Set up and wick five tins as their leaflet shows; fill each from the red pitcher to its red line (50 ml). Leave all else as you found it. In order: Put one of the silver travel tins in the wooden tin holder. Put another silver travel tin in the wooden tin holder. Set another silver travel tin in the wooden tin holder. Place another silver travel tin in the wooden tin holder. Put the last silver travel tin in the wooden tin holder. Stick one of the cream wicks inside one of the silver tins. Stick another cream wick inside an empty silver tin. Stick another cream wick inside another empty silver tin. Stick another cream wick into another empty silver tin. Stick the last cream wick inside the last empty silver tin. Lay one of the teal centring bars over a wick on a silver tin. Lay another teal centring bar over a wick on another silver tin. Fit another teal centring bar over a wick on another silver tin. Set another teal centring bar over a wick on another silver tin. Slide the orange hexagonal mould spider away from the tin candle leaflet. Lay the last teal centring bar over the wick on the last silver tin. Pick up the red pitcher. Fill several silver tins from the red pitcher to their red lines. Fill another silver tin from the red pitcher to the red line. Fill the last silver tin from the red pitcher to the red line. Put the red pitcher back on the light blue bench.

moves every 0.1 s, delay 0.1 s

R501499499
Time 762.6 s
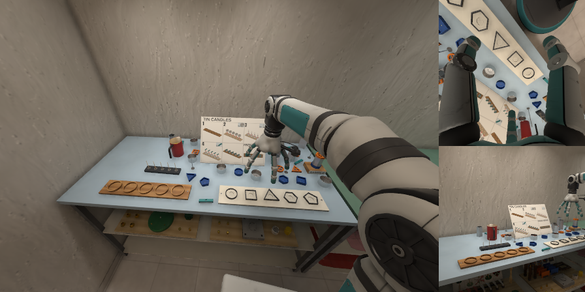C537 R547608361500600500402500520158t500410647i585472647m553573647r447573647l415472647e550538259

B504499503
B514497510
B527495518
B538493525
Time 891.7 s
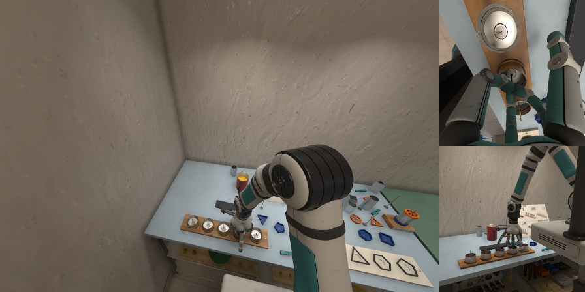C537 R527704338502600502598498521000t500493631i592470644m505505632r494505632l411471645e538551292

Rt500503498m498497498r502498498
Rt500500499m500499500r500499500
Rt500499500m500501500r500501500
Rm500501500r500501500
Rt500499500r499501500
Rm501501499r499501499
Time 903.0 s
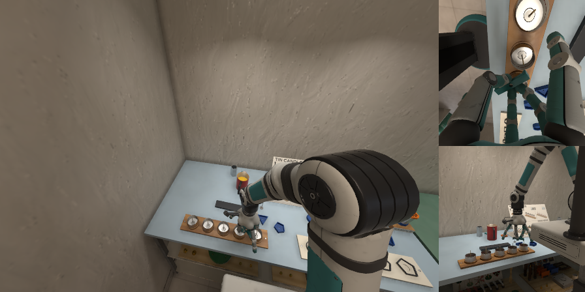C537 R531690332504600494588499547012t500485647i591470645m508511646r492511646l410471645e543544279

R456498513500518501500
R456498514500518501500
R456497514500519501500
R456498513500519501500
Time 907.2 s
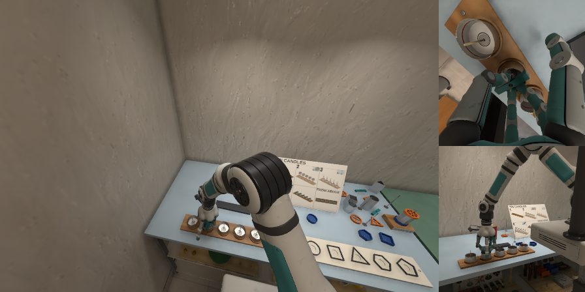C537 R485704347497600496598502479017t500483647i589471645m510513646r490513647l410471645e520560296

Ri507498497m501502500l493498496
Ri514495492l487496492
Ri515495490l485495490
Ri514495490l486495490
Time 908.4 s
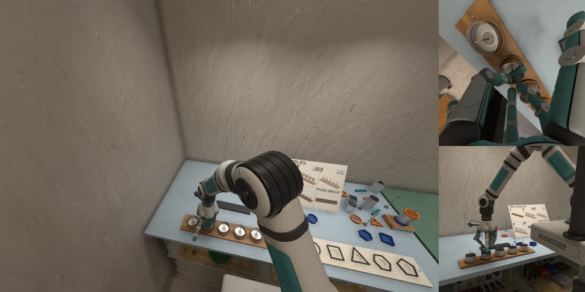C537 R485694347497600497598502480016t500484645i611464630m509513645r491513646l389464630e522556292

R511451508507494496500t500503499i497501503m498498499r502497499l503501503
R520458516509493495500t500499500i501500499m501501500r499500500l499500499
R531472526509493495500t500502499i499500500m499499499r501499499l500500501
R538483533510492495500t500498501i502499498m501501501r499501501l499499499
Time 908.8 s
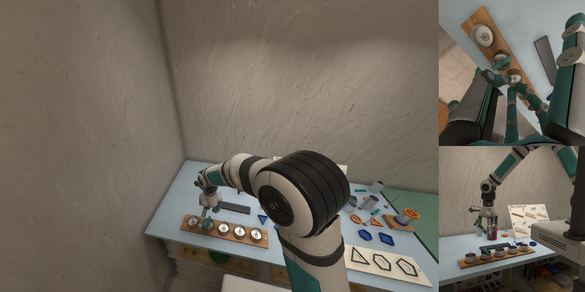C537 R490677352501600506599499487013t500485645i611464631m508512645r492511646l388464630e529547282

R540489536510492496500t500500501r501500500l498499498
R541491535510493496500t500503499i498501502m499498499r502497499l501500500
R541491535511493496500t500507497i494502505m496495497r504494497l505502504
R539490536512492497500t500499501i501500499m501501501r499501501l499500499
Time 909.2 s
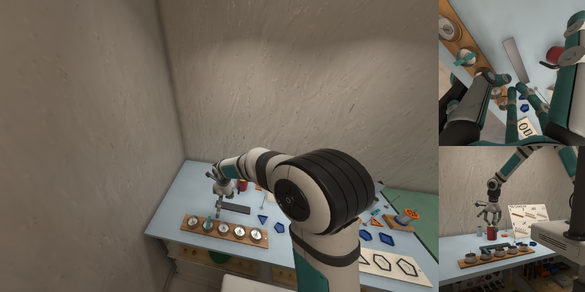C537 R509671369507597522600493499012t500486645i611464631m508512645r492511645l389464631e535546281

R538491538512492497500
R536491540511493497500m502503502r498504502
R533492542511493497500
R529493544512493498500
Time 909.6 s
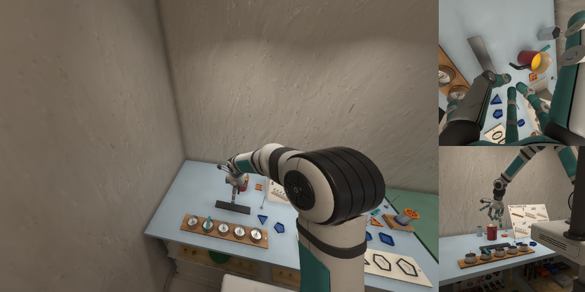C537 R523667385507593537599489508015t500485646i612464629m509513646r491512646l388464630e540546284

R526493546512492498500
R523493548512492498500
R519494550512493499500
R515495552512493500500
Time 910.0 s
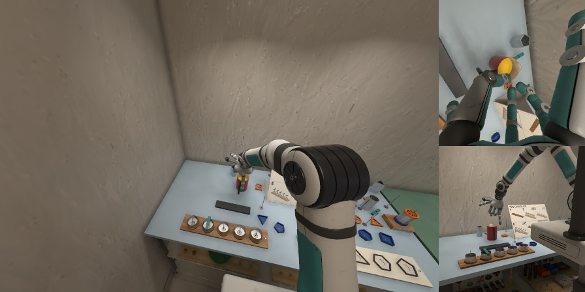C537 R536664408504584554597483518016t500484647i613463629m509513646r491513647l388464630e544550291

R511495552512492500500
R508496547511493500500
R505496538509495500500
R503497531508496500500
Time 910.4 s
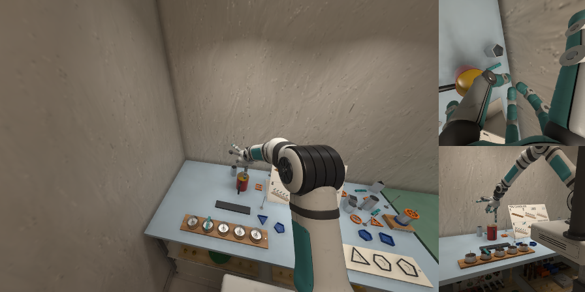C537 R540662430498574567594479525016t500484647i613463629m509513646r491513647l388464630e547558302

R503498529507496500500
R503498527506496501500
R502498524506496501500
R502497522506496501500
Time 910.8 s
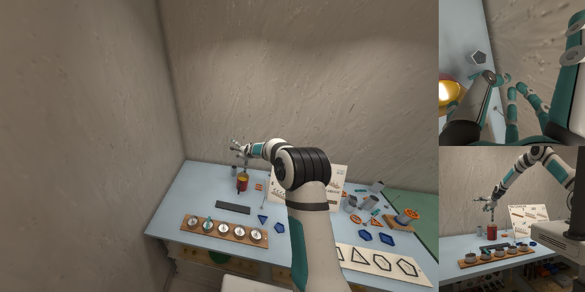C537 R541661443494568573593477529016t500484647i613463629m509513646r491513647l388464630e548564309

R502497522505496501500
R502499521505497500500
R501504518505497500500
R501508515505497501500
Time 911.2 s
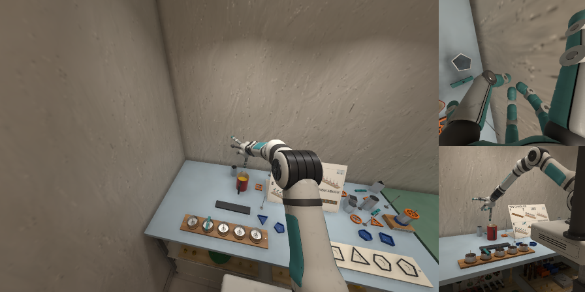C537 R542662453490563577592475532016t500484647i613463629m509513646r491513647l388464630e549571315

R502509514504497501500
R502509514504497501500
R502510514505497501500
R502521510504497500500
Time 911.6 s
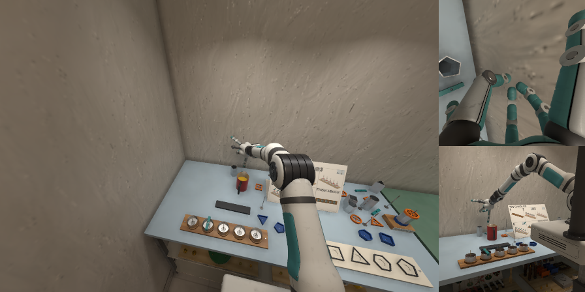C537 R542666460485558580590475534016t500484647i613463629m509513646r491513647l388464630e551578320

R502534504502498500500
R501537501
R501530500
R500520499
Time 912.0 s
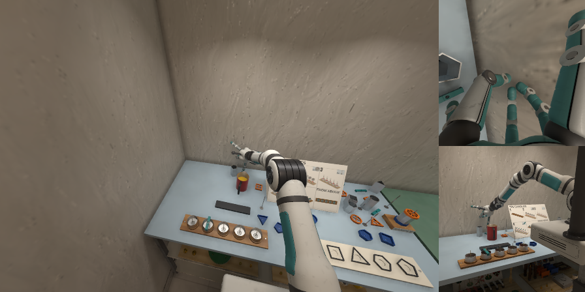C537 R542681462484556581590474536016t500484647i613463629m509513646r491513647l388464630e552588325

R501511498
R501505498
R501501498
hold
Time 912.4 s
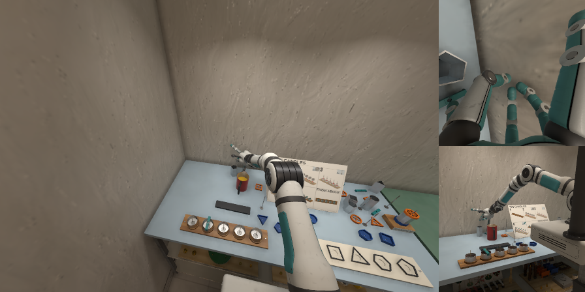C537 R542685462484556581590474536016t500484647i613463629m509513646r491513647l388464630e552592327

hold
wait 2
R500501498
R500505498
R500508498
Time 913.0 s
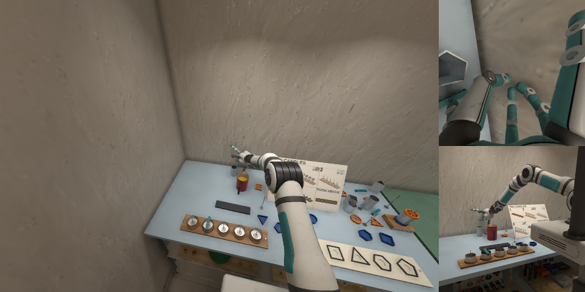C537 R542686462484556581590474536016t500484647i613463629m509513646r491513647l388464630e552592327

R501510498
R501508498
R501505498
R503502496
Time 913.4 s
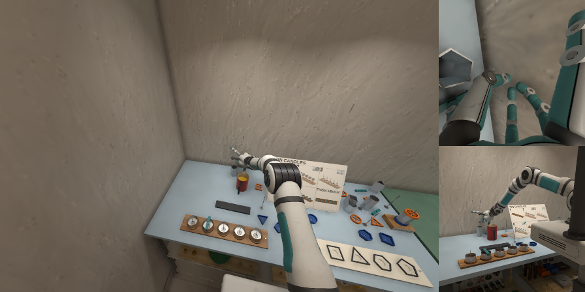C537 R542691462484556581590474536016t500484647i613463629m509513646r491513647l388464630e552595328

R505501493
R508500491
R510500489l498499498
R512500489l497499497
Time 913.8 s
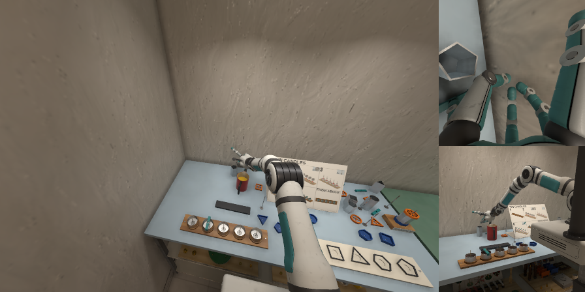C537 R544691459484556581590474536016t500484647i613463629m509513646r491513647l389464631e553594328

R512500489l496499497
R513500490l496499496
R513500490l496499496
R512500490l496500497
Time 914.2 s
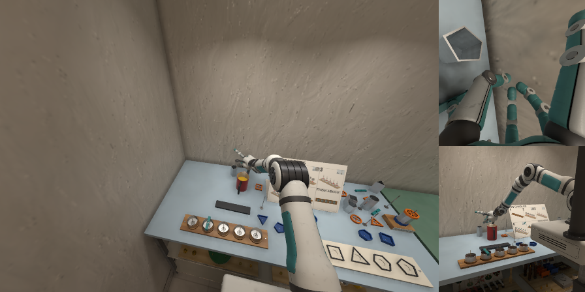C537 R549691456484556581590474536016t500484647i613463629m509513646r491513647l388463630e555590326

R512500490l494499495
R512500490l493499493
R512500490l496499496
R512501490l496499495
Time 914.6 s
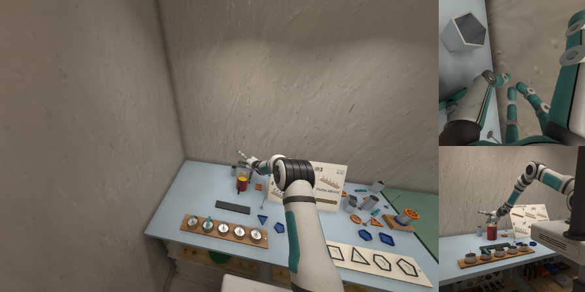C537 R554691452484556581590474536016t500484647i613463629m509513646r491513647l386463628e557588325

R512501490
R510501491l496499496
R507500492l495499495
R504498495
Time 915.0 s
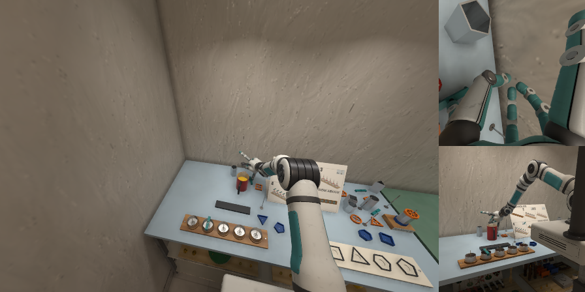C537 R558691448484556581590474536016t500484647i613463629m509513646r491513647l387463629e560586324

R503495498
R502491499l497500497
R501486498l503501503
R500486498l504501504
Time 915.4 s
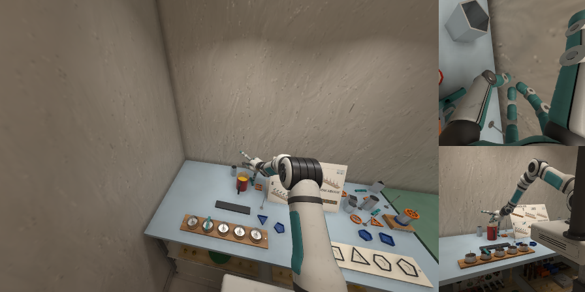C537 R558688447484556581590474536016t500484647i613463629m509513646r491513647l383463625e560584322

R500489499
R501494500
hold
R501498499
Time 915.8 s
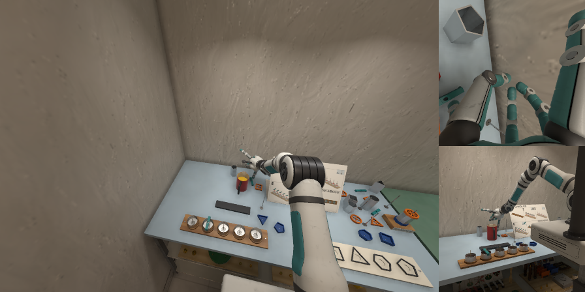C537 R558685448484556581590474536016t500484647i613463629m509513646r491513647l388464630e560581321

hold
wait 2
R501488498t500496500m502503500r498503500
R501476498t500495500m503504500r497504500
R500462498
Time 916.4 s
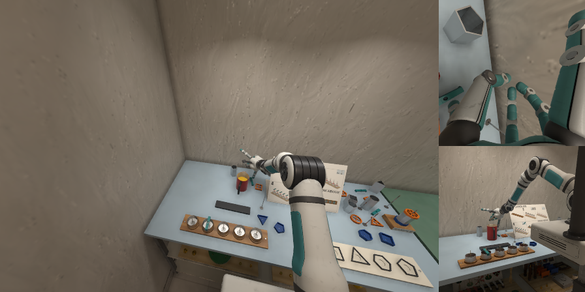C537 R558683447484556581590474536017t500483647i613463629m510513646r491513647l389464631e560580320

R500456498499500500500
R500464498497501500500
R501478498496501500500
R501484498496502500500
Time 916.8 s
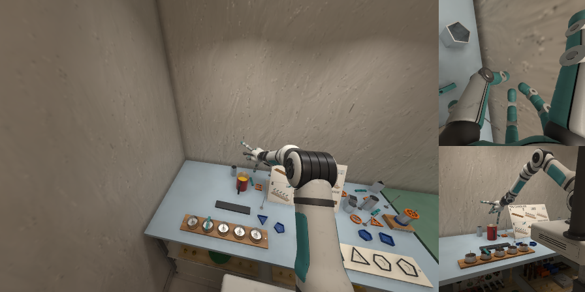C537 R558667447484557580590475536025t500479647i613463629m512517646r488516647l389464631e559571315

R501485497495502500500
R500488496494502499500
R501498495493503499500
R501506494493504500500
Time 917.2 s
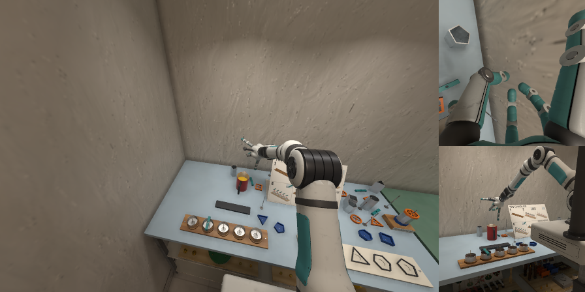C537 R558662446487563576591477535026t500479647i613463629m512517646r488517647l389464631e558568312

R501509493492504500500
R502510493492503499500
R502512492490504499500
R502514492488505500500
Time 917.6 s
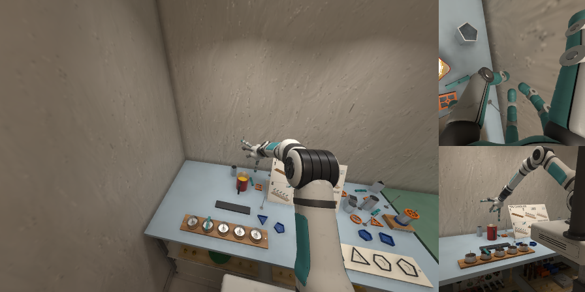C537 R559665444491572569592480533026t500479647i613463629m512517646r488517647l389464631e557569313

R502516491487506500500
R502519490485507500500
R503522490483508501500
R503522490482508502500
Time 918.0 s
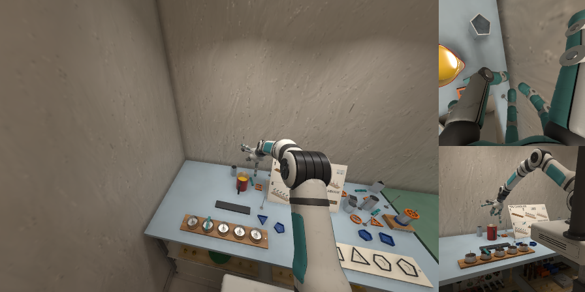C537 R559673440496584554595486528026t500479647i613463629m512517646r488517647l389464631e555573316

R503522489482508502500
R503522489483508502500
R502523490483508503500
R502523490483508504500
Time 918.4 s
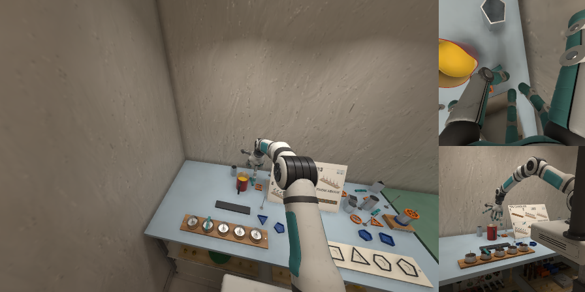C537 R560684435499596530598495519026t500479647i613463629m512517646r488517647l389464631e555584323

R503524492483507504500
R503525494485506504500
R501527496488505504500
R500526497494503502500
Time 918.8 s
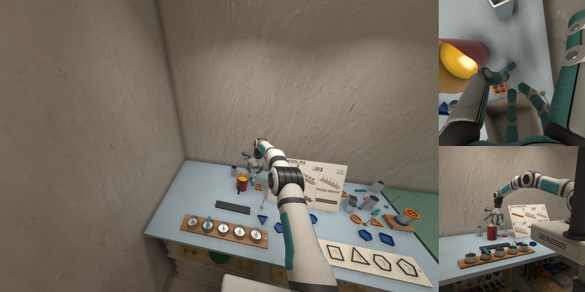C537 R561695432495600505600504508026t500479647i613463629m512517646r488517647l389464631e557604330

R500524497
R500516498
R500509498
R501503499
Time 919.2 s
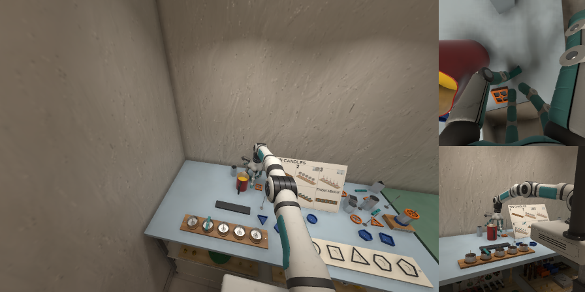C537 R561706431494600500600506505026t500479647i613463629m512517646r488517647l389464631e557616333

hold
hold
hold
hold
R500502498
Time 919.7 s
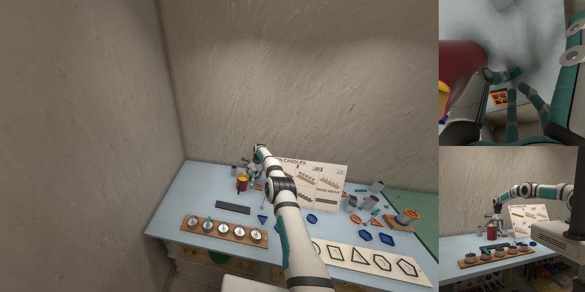C537 R561707431494600500600506505026t500479647i613463629m512517646r488517647l389464631e557617333

R500505498
R500510498
R501512499
R501512499
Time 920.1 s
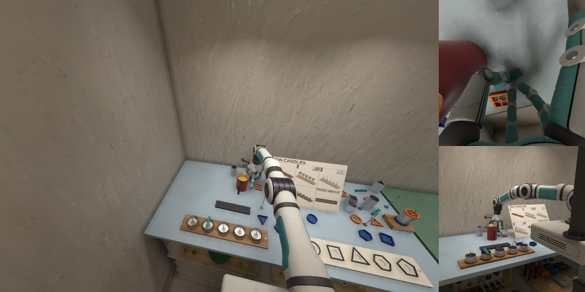C537 R561709431494600500600506505026t500479647i613463629m512517646r488517647l389464631e557619333

R501509498
R501505498
R501503498
hold
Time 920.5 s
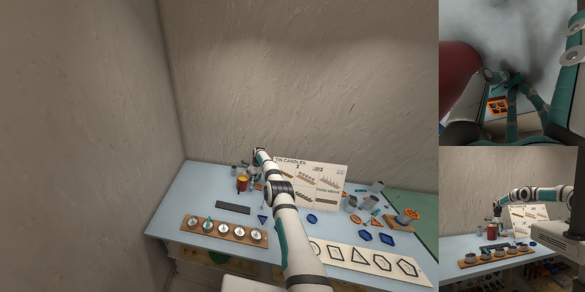C537 R561714431494600500600506505026t500479647i613463629m512517646r488517647l389464631e557623333

R500499498
hold
hold
hold
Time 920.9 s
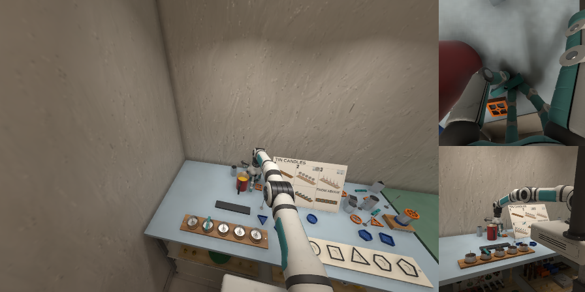C537 R561715431494600500600506505026t500479647i613463629m512517646r488517647l389464631e557624333

hold
hold
R501499497
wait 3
Rt500504500m498498500r502497500
Rt500505500m496495500r503496500
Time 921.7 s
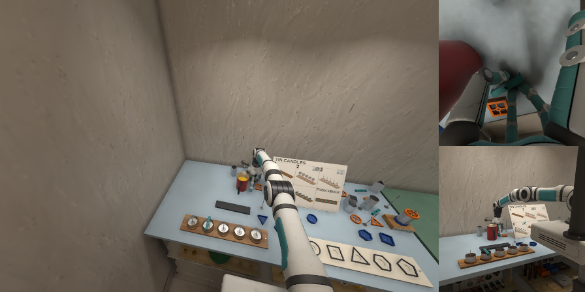C537 R561715431494600500600506505026t500479647i613463629m512517646r488517647l389464631e557623333

Rt500505500m497496500r503496500
Rt500505500m497496500r503496500
Rt500505500m497496500r503496500
Rt500502498i499500501m499498498r501498498l499499499
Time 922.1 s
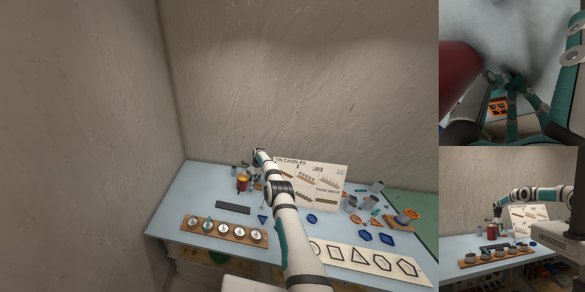C537 R561715431494600500600506505016t500485647i613463629m509513647r491513647l389464631e558623333

Rt500505496i497501503m497496496r503496496l501500501
Rt500508494i494502505m496494495r504494495l504501504
R500493498i494502505l507502506
R500483498i494502505m497495497l507502506
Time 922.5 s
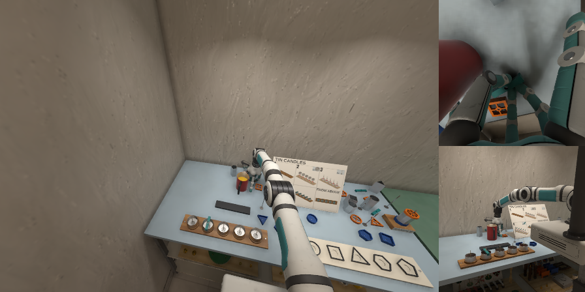C537 R561715431494600500600506505013t500486646i610464631m508512646r492512646l390464632e557623333

R501471498500501501500i494502505l506502505
R501460498500502501500i494502504r503494497l505502504
R499453497500502500500i494502504
R496449494500502500500i494502504m497494497l503501502
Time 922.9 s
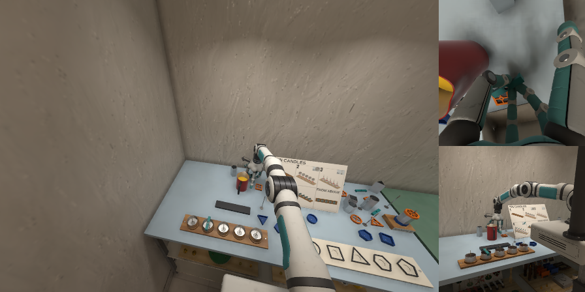C537 R561706431493600500600507504013t500486646i604466637m508512646r492512646l397466638e558614332

R491450490500503500500i493502504
R485453486500503500500i493502504
R476463479499502500500i493502504l501500501
R469476473499502500500i494502503r502494497l502501501
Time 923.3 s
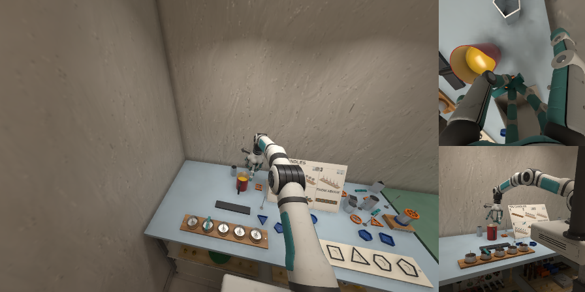C537 R556683427493600501600507500013t500486646i595469642m508512646r492512646l401468640e555595328

R463489469500502500500
R462500467500503500500
R461505467m498494497l503501501
R461507467499502501500
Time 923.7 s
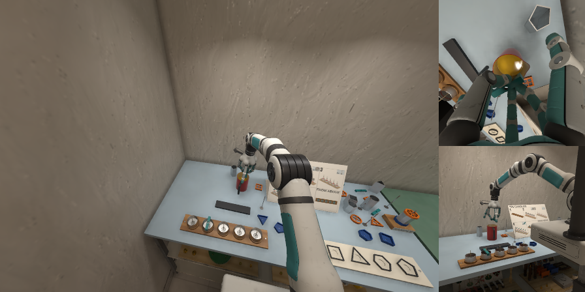C537 R541677415493600501600507496013t500486646i589471645m508512646r492512646l403469642e548577319

R461507467500503501500l504501502
R462507467500503500500l505501502
R461506467500502500500
R461507467500502500500
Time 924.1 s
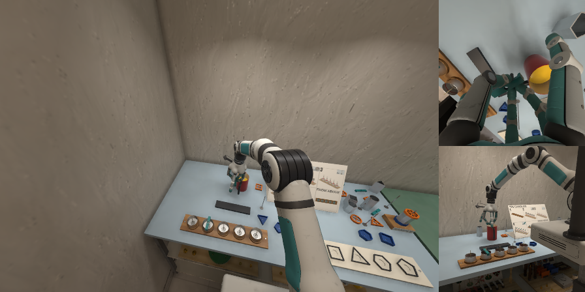C537 R523681401493600501599507492013t500486646i589471645m508512646r492512646l407470643e541568312

R461507467499502500500
R461506468499502501500
R461506468500503501500
R462506467
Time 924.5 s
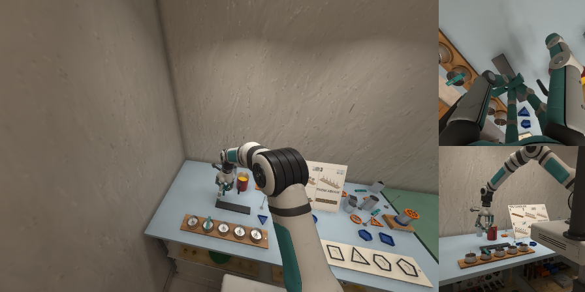C537 R506684387493600501599507489013t500486646i589471645m508512646r492512646l410471644e533563306

R462507467500502500500
R461507467500503500500
R461507467
R461507467500502501500
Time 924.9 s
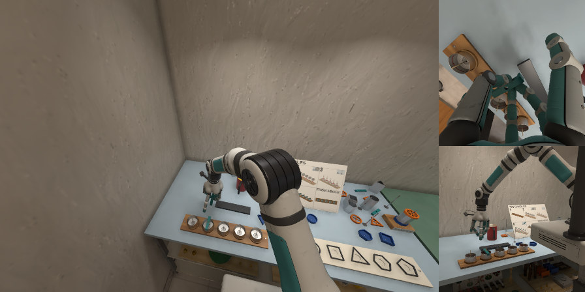C537 R491687375494600501599506486013t500486646i589471645m508512646r492512646l410471644e526561300

R463507469500503501500
R465506470
R470505474499501501500
R476505479499502501500
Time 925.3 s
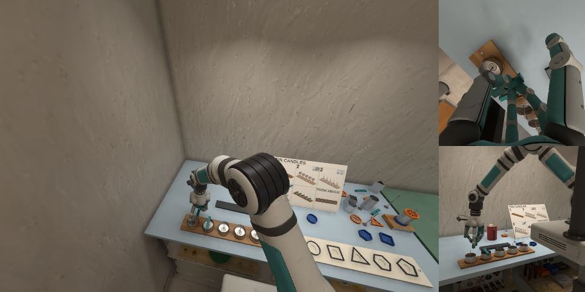C537 R471691360494600502598507482013t500486646i589471645m508512646r492512646l410471644e518560296

R485505486
R493504492
R498503496
hold
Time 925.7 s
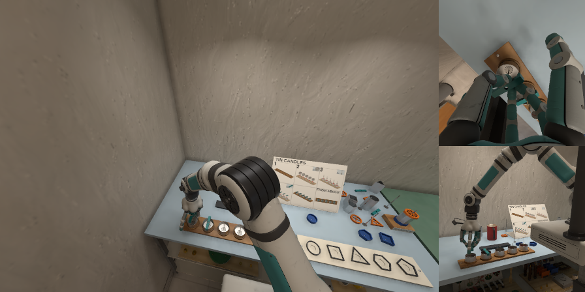C537 R464694354493600501598507480013t500486646i589471645m508512646r492512646l410471644e514561294

hold
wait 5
R501498500
hold
hold
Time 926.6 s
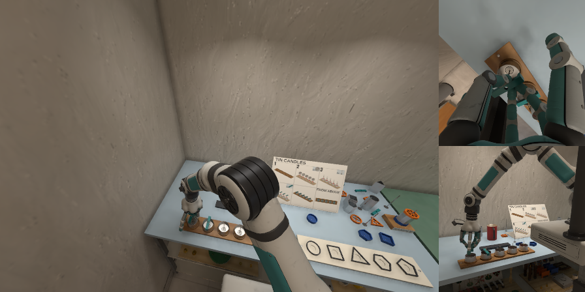C537 R464694354493600501598507480013t500486646i589471645m508512646r492512646l410471644e514562294

hold
R500500500499500497500
R499501500499500495500
R499502500499500497500
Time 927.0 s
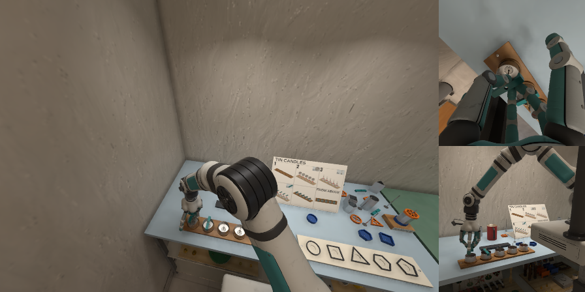C537 R464694354495600500598505480013t500486646i589471645m508512646r492512646l410471644e513562295

R501504499
R502505499
R501507498
R500509499
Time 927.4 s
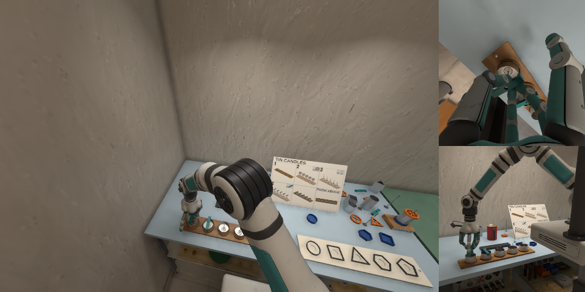C537 R464696355497600499598503480013t500486646i589471645m508512646r492512646l410471644e512564296

R500509499
R501508499
R501506499
R501505499t500507497m499494497r502493497l501501501
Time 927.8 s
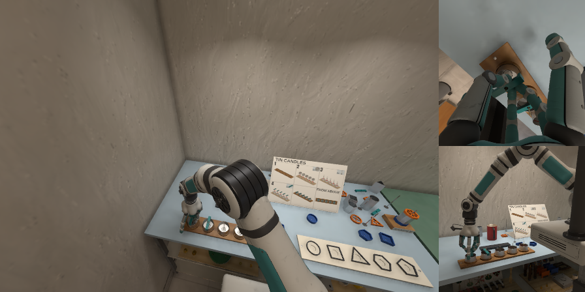C537 R463701354497600499598503480013t500486646i589471645m508512646r492512646l410471644e510566297

R501503499
R501502499
R501501499
hold
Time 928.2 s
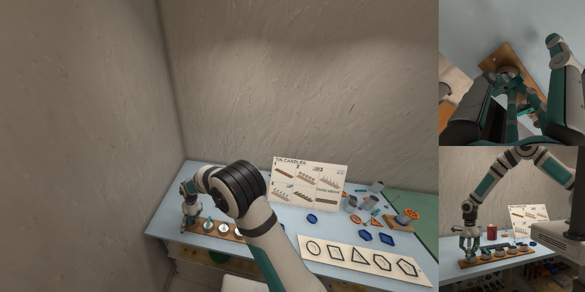C537 R463703354497600499598503480013t500485646i589471645m509511645r492511646l411471645e510567298

hold
Rt500506496m499496498r501496497
Rt500502499m499499499r500498499
Rt500499500m500501500r500501500
hold
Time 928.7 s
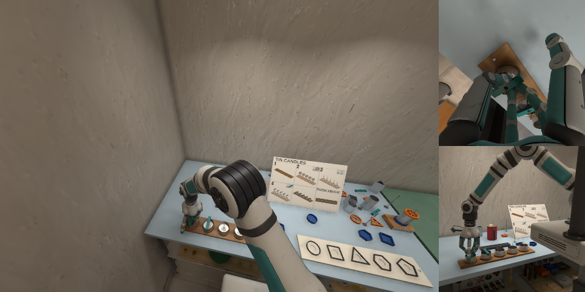C537 R463703355497600499598503480013t500485646i589471645m509511646r492511646l411471645e510568298

Rt500499500m501500500r499501500
Rm501501500
Rt500498500m502502500r498502500
hold
